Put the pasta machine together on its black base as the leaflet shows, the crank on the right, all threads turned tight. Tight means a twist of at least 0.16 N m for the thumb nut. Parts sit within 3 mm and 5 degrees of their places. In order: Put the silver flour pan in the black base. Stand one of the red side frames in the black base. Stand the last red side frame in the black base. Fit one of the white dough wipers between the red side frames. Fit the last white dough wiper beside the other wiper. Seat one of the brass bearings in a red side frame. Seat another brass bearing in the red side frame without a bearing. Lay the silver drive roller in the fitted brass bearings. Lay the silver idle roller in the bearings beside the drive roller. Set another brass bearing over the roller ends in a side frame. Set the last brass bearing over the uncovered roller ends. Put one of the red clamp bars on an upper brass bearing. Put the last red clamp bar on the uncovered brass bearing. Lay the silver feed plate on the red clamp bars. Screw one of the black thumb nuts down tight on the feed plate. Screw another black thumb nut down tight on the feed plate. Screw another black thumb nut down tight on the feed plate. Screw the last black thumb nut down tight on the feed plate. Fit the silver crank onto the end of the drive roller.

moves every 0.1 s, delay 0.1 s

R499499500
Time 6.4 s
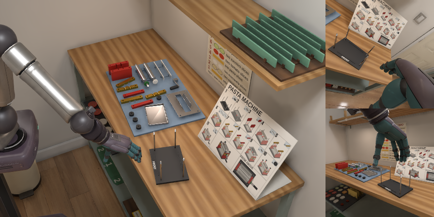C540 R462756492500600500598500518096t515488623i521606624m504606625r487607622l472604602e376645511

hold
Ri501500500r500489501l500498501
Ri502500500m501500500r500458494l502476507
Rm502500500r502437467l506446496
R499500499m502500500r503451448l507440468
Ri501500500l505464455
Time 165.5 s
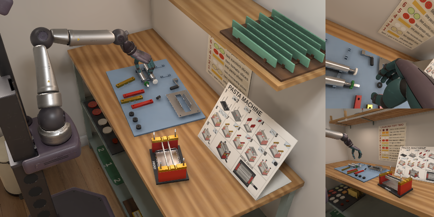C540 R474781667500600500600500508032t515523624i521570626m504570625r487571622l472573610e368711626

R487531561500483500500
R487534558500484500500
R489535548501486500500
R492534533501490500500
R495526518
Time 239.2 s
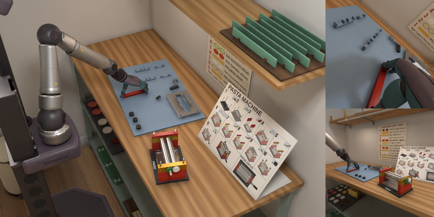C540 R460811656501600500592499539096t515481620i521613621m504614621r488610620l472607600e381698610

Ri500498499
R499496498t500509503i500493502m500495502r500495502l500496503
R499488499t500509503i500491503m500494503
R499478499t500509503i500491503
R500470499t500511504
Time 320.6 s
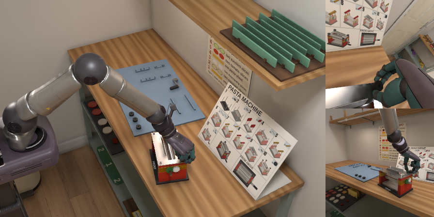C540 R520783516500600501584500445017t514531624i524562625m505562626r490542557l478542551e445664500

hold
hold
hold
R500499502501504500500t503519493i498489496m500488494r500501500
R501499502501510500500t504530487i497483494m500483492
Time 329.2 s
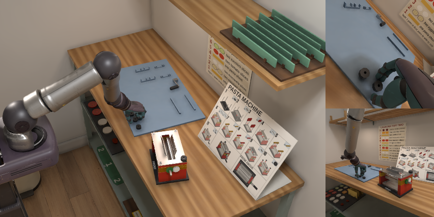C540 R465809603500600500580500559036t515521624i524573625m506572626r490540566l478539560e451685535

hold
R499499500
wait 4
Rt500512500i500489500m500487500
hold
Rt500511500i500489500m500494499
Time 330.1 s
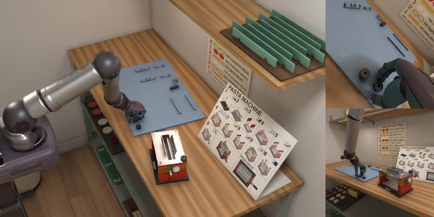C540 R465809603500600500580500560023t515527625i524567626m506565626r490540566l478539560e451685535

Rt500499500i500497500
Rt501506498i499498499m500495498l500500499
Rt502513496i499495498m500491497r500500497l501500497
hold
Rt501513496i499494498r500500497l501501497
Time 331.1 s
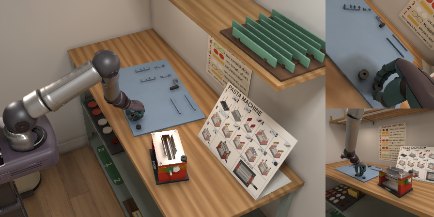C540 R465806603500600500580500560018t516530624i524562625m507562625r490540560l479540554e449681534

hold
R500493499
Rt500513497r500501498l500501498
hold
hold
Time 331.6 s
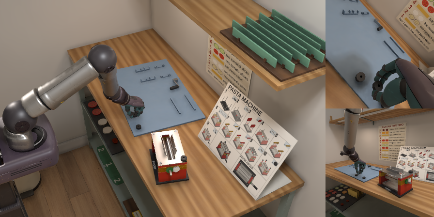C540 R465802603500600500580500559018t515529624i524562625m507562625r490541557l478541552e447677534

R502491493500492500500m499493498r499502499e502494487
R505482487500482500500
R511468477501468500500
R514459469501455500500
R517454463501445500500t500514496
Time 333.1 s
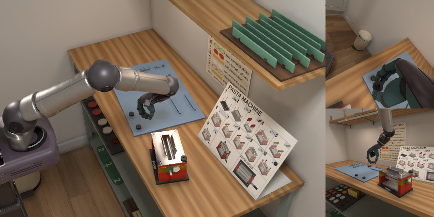C540 R483774566500600500413500549017t515530624i524562625m506562626r490543556l478542551e454678506

R516504465499445500500
R512509473498458500500
R508514481499471500500
R504512490499484500500
Rt500514496i499493498m500491496
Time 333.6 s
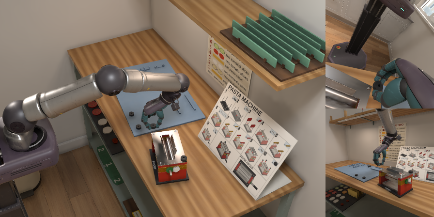C540 R489777554500600499401500487017t515530624i524562625m506562626r490543556l478542551e456685512

R500502498t500512497i499495499m500493497
hold
hold
hold
hold
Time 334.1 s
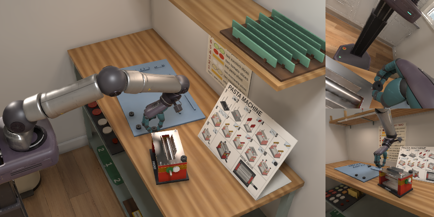C540 R490778553500600499401500484018t515530624i524563625m506562626r490543556l478542551e457685513

hold
Rt500514496i499494498m500492497
R499500500
hold
Rt501515496
Ri499494498
hold
Rt501516495i499493498m500491496
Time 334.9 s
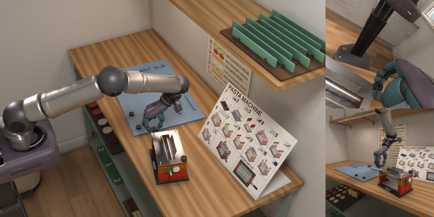C540 R490778553500600499401500484017t514530624i524562625m506562626r490543556l478542551e457685513

hold
R499499499501500501500
R499500499502500501500
R499500498503500501500
R499501498503500501500
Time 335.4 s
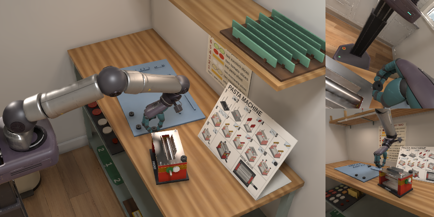C540 R489779553499600500401499484017t514530624i524562625m507562626r490543556l478542551e457686512

R499501498503500501500t501517495m499490496
R499502499
R499504499502500501500
R499506499
R499509499
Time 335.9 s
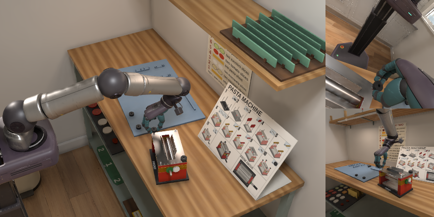C540 R489780553498600503401499484017t514530624i524562625m506562626r490543556l478542551e457687511

R499508499
hold
hold
hold
R499500499500505500500
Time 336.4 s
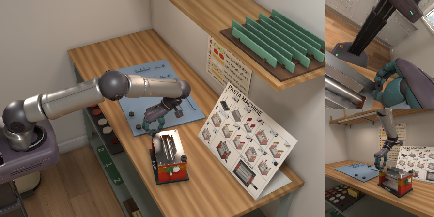C540 R489782553498600504401498484017t514530624i524562625m506562626r490543556l478542551e458688511

R499500500499513500500
R499500500499531500500
R499500500499548500500
R499500499500561500500
R499500500500567500500
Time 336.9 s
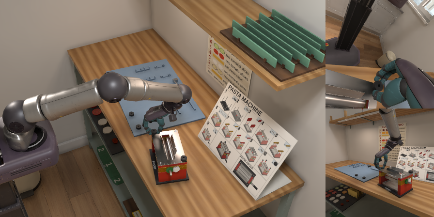C540 R489782553499600503404499529017t514530624i524562625m506562626r490543556l478542551e457685503

R499500500500568500500t503517495i498492498
R499500500500568500500
R499500500500568500500e476465470
R499500500500568500500
R500500500500568500500
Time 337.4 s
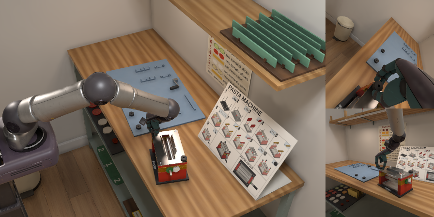C540 R489782553501600502470499595017t515530624i524562625m506561626r490543556l478542551e449672488

R500500500500567500500
R500500500500567500500
R500500500500567500500
R500499500500568500500
R500499500499568500500e496489523
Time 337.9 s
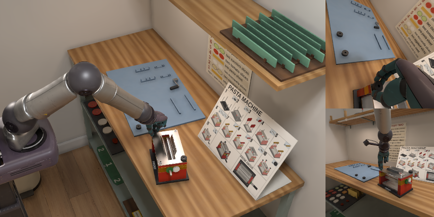C540 R489782553500600501561499579017t515529624i524562625m506561626r490543556l478542551e441661487

R500500500499567500500
R499500500499567500500t501518495
R500500500499567500500
R500499500499567500500
R500500500499567500500e513515545
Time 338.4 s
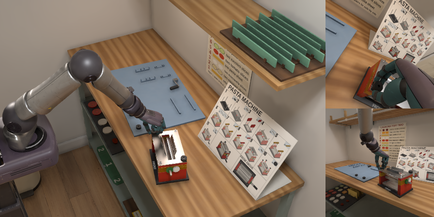C540 R490782553500600500600500495017t515529625i524562625m506561626r490543556l478542551e442660502

R500500500499567500500
R500500500499568500500
R500499500499568500500
R500499501499568500500
R500500501500567500500
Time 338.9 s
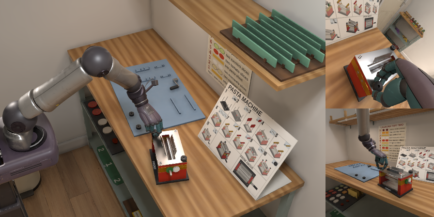C540 R490782553500600500560500420017t515529625i523561625m506561626r490543556l478542551e447667514

R500500500500567500500
R500500500500567500500
R501499500500567500500
R501499500500567500500
R501499500501567500500
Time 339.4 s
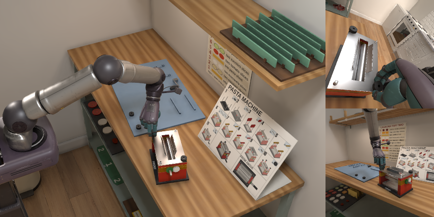C540 R489782553500600500469500405017t514530624i524562625m506562626r490543556l478542551e453680521

R501499499501567500500
R501500499501567500500e513524470
R501500499500564500500e512525456
R501499499500547500500
hold
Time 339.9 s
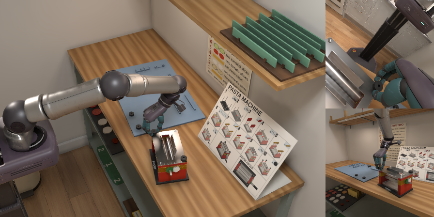C540 R489782553499600500403499475017t514530624i524562626m506562626r490543556l478542551e459692509

hold
hold
hold
R501499499500499499500t502513496i499494498m500493497
R501499499500497499500t501504499i500498499m500497499
R501499499500490499500t500499500i500501500m500501500
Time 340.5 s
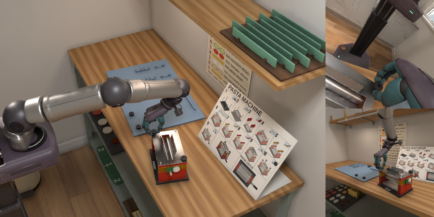C540 R490782553499600500401499483018t514530624i524563626m506563626r490543556l478542551e459693507

R500499499501482499500t500496500i500503500m500503500
R500500500501464499500t500495500i499504500m500504500
R500500500500449499500t500493500i499508500m500509499r500498504l500499504
R499500501500437499500t501495500i500506500m500508499r500499504l500499503
R499499501500432500500i500503500m500504499r500498507l501498506
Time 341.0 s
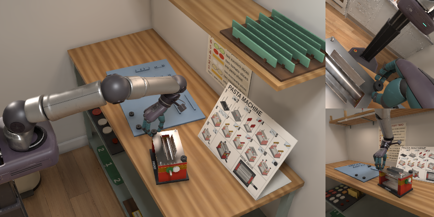C540 R490782553500600501413500452029t514525624i523569626m506569626r490542557l478541552e459692512

R498499501500430500500m500499500l501500503
R499498500499430500500m500498500r500500503l500500503
R499499500500431499500r500500502l500500502
R499499500500431499500r500500502
R498499500500431500500e487470481
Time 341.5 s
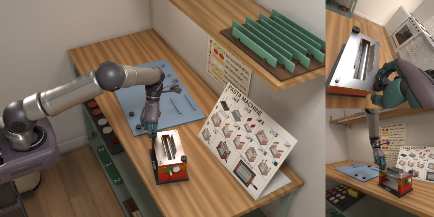C540 R490782554500600500492500400035t515522624i523572626m506572626r490541564l478540558e455682516

R497499500500431500500r500500501l501500501
R498499499500431500500
R498499499500431499500
R498499499500431499500
R501499501501430499500m501504501e485480456
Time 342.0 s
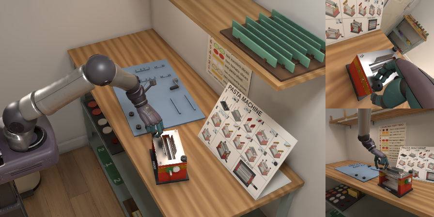C540 R489782553499600500578501438033t515522624i523572626m504568625r490541566l479540559e449670506

R500501499500431500500m501504501
R498499498501431500500e485490451
R497498497501431500500t500501500
R499499497501431500500
R500499497501431500500
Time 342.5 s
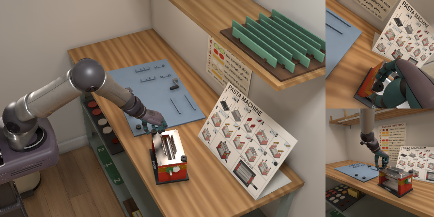C540 R489782554499600500591501541035t515522624i523572626m506572626r490541566l479540559e442662487

R502499498501431500500
R502498498501431500500
R501498498501431500500e515514516
R501499497501431500500
R501499497501431501500
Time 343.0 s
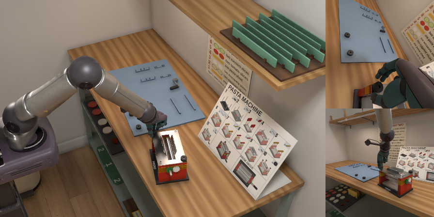C540 R489782554500600500515500599034t515523624i523572626m506572626r490541566l479540559e444663493

R502500497500431501500
R502500498500432500500
R502500499500432500500
R502499500500431500500e520536541
R502499500499431500500
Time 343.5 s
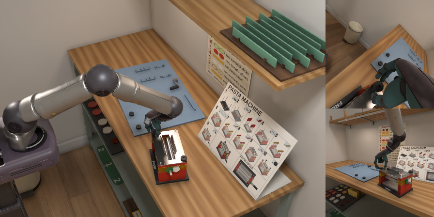C540 R489782553500600501426499567034t515523624i523572626m506572626r490541566l479540559e454678502

R502499501499431500500
R501499502500432500500
R501499503500435500500
R501499503500453500500l500499500
hold
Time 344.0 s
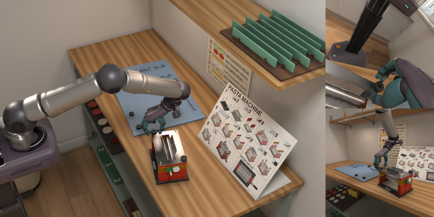C540 R490782553499600500403500477034t515523624i523572626m506572626r490541566l479540559e455685519

R500500501
hold
hold
R499500500500500500500
Rt500512500i500487500m500487500
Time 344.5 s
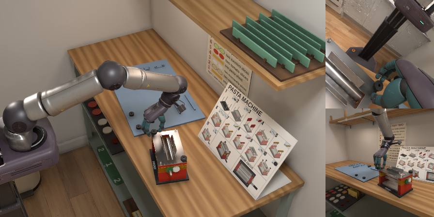C540 R490782553500600500407500463034t515523624i523572626m506572626r490540566l478539559e455685521

R499499500500502500500
R499499500500506500500t500502499i500497499m500498499
R500499500500512499500t501504498i499499498m500498497r500500499
R500500500500525499500t501512496i499496498m499495497r500500497l501501498
R499499499500543499500t501513496i499494498m499494497
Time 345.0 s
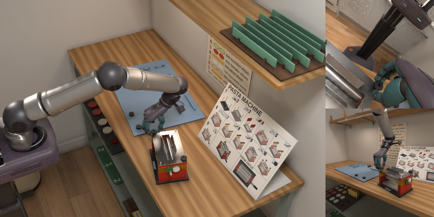C540 R490782553500600500403500475019t515531624i524565625m506565625r490540564l479539559e456685519

R499499499500557500500t501508498m500495498r500500497l501501497
R498499499500565500500t501508498i499493498m500495498r500500497
R498499499500568500500t501509498l500500498
R498499499501569500500m500495499r500500497l500500498
R499498499501569500500e482467464
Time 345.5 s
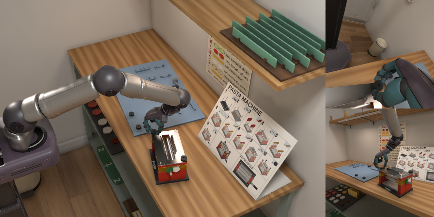C540 R489782553500600499419501558018t515531624i524563625m506564625r490540560l479540555e454678504

R499498500501569500500t501510497i499495499m500496499r500501497l500501498
R499499500500568500500t501512497l500501498
R499499500500568500500t501513496i499493498m500494498r500501498l500501498
R499499501500568499500t501514496r500501498l500501498
R499499501500569499500t501515496i499493498
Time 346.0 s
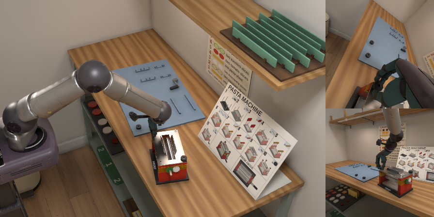C540 R489782553499600500494500600018t515530624i524563625m506563625r490541557l478541552e447667494

R499499501500569499500t502517495i498493498m500494498r500501499
R499499500500568499500
R499499500499568499500e501507481
R499499500499568499500
R499499500499568500500
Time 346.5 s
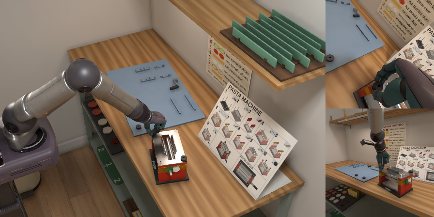C540 R489782553499600500585501553017t514531624i523562625m506563625r490542556l478542551e442662487

R500499501500568499500
R500499501499568499500e517513543
R500499501499568499500
R500499501499568500500
R500499501499568500500
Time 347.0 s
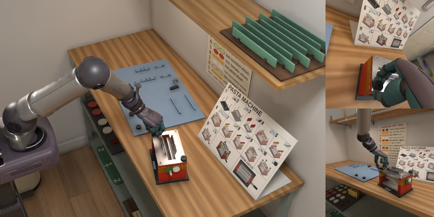C540 R489782554500600501591501459017t514531624i524563625m506564625r490542556l478542551e448668501

R501499501499568500500e517529538
R501499500499569500500
R501499500499569500500
R501499500499568500500
R500499500499568500500
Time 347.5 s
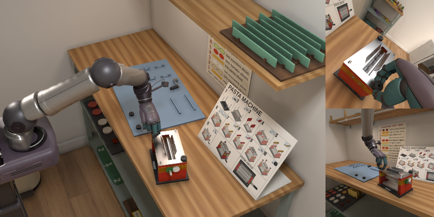C540 R489782554500600500517500401017t514531624i524563625m506564625r490542556l478542551e454679515

R500499499500568500500
R500499499500568500500
R500499499500568500500
R500499499500568500500
R500499499500568500500
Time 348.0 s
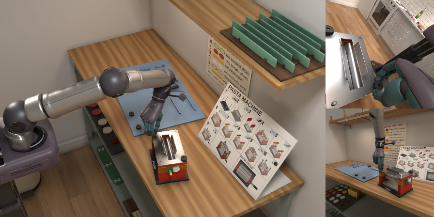C540 R490782553500600499428500431017t514532624i524563625m506564625r490542556l478542551e458691515

R499500498500568500500e507516464
R499500499500568500500e505520446
R499499499500557500500e504521445
R499499499500536500500
R499499500500517500500
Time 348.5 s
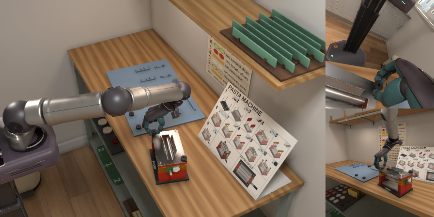C540 R490782553499600499400499510017t514532624i524563625m506564625r490542556l478542551e461698497

R499499500
hold
hold
R499499500501498500500t502512497i499493498m500494498
R499499500501496500500t501504499i500498499m500498499
R499499500500491500500t500499500i500501500m500501500
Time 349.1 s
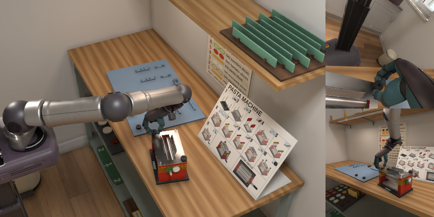C540 R490782553499600500401499514018t515531624i524563625m506564625r490542556l478542551e460699496

R499499500500482500500t500497500i500503500m500503500
R499500500500465500500t499495500i499505500m500505500
R499500500500449500500t500492500i499507500m500507500r500500503l501498504
R499499500500437500500t500494500i500505500m500504500r500499504l500499503
R499499500500432500500i500502500r500498507l501498505
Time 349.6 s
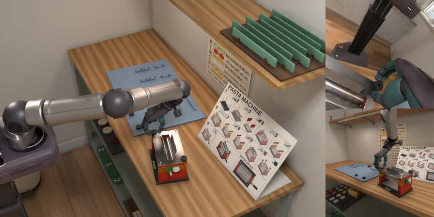C540 R490783553500600500404500472032t515524624i523571625m506571626r490542558l478540553e461699505

R499498500500430500500r500500504l500500503
R499499500499430500500r500500504l500500503
R499498500499431500500l500500502
R499499500499431500500
R499499500500431500500r500500502l501500501
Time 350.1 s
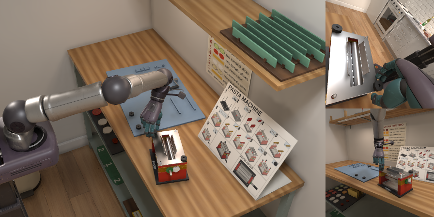C540 R490783554500600500461500408034t515522624i523572625m506572626r490541564l478540558e459693512

R499499500500431500500r500499501l501500501
R498499499500431501500r500499501e490473475
R498499499500431501500l500499501
R498499499501430501500
R498499499501430500500
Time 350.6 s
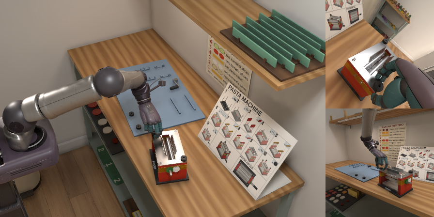C540 R490783554499600499556500417034t515522624i523571625m506572626r490540566l479539559e455681505

R499499500502430500500e482478452
R501500501501430500500
R499500499501431501500e480487447
R498498498501432500500
R498498497502437500500
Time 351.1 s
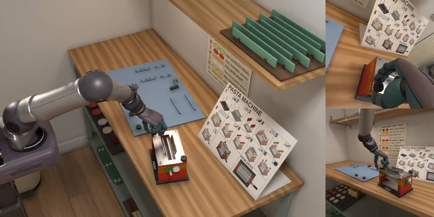C540 R489783554498600499599502512034t515522624i523571625m506571625r490540566l479539560e447671482

R499500497502443500500
R500501498502450501500
R502499499502459500500
R503496500502467499500
R503495501502472499500
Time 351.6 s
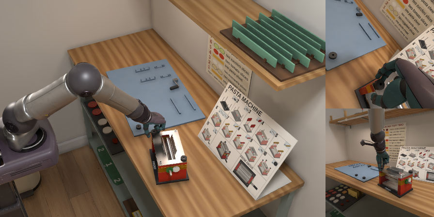C540 R488783553498600499564502577034t515522624i523571625m506571625r490540566l479539560e440659493

R501496499501473500500
R500498499500470500500
R500499499500458500500
R499500499500445501500
R499500498500436501500
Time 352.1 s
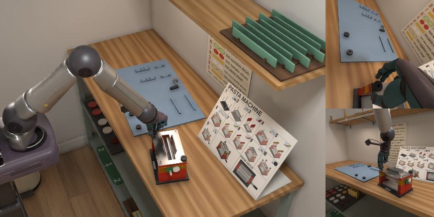C540 R489782553500600500522500598034t515522624i523571625m506571626r490540566l479539560e442660503

R499500497500432501500
R499500498500431501500
R500500498500431501500e524539527
R500500499500431501500
R500499500500436501500
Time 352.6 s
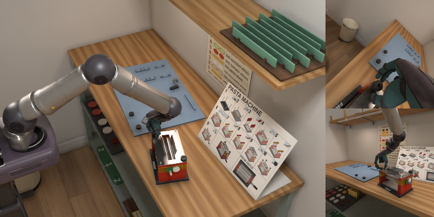C540 R490782553500600499432500573034t515522624i523571625m506571626r490540566l479539560e451674511

R499499500500455501500
R499499501500476501500
hold
hold
hold
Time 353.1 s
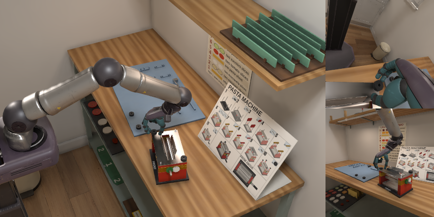C540 R490782553499600499405500531034t515522624i523571625m506571626r490540566l479539560e454679517

R499499500500502500500t500507500i500493500m500492500
R499499500500505500500t500511500i500488500m500488500
R498499500501511500500t500511500i500489500m500489500
R499500499501518500500t500504500i500499499m500499499
R499500499501535499500t501503499i500497499m500497498
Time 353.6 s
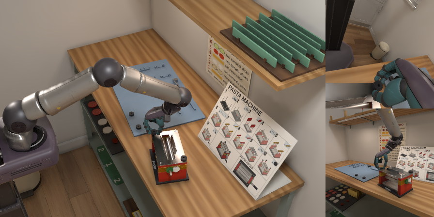C540 R489782553499600499407499536019t514529625i524564626m506563627r490540566l479539560e453679516

R499500499500551499500t502510497i499494498m500494497r500501498l500501498e489476477
R498499499500563500500t503516495i498491497m500490496r500500497l501500497
R498499499500568500500i498491497r500500497l501501497
R498499499500569500500t503517495i499490498m499491497r500500497l501501497
R498499500500570500500r500500497e476466482
